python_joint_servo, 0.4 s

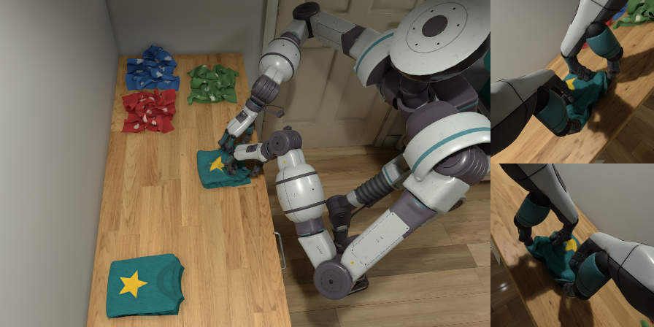R joints 66 73 -57 134 42 -56 41, 570 -239 856, 6 0 -100, 91 41 5, 46, tips 21 24 153, 30 91 154, 6 92 155. L joints 66 18 -61 125 14 -95 46, 566 -123 851, 7 0 -100, -91 41 -6, 46, tips 21 -25 153, 30 -91 155, 6 -91 155. Torso joints 426. Base. Camera 801 720 2019, -17 -59 -79, -98 20 5
right.servo_j([1.157, 1.268, -0.987, 2.339, 0.731, -0.974, 0.721])
right.gripper.move(0.046)
right.move_thumb(0.021, 0.024, 0.153)
right.move_index(0.030, 0.091, 0.154)
right.move_middle(0.006, 0.092, 0.155)
left.servo_j([1.150, 0.320, -1.067, 2.178, 0.251, -1.657, 0.805])
left.gripper.move(0.046)
left.move_thumb(0.021, -0.025, 0.153)
left.move_index(0.030, -0.091, 0.155)
left.move_middle(0.006, -0.091, 0.155)
torso.move(0.426)
base.move(0.000, 0.000, 0.000)

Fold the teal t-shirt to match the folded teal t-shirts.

right.servo_j([1.144, 1.277, -0.987, 2.349, 0.702, -0.961, 0.735])
right.gripper.move(0.047)
right.move_thumb(0.021, 0.025, 0.153)
right.move_middle(0.006, 0.092, 0.154)
left.servo_j([1.140, 0.323, -1.079, 2.197, 0.220, -1.665, 0.818])
left.move_thumb(0.021, -0.024, 0.153)
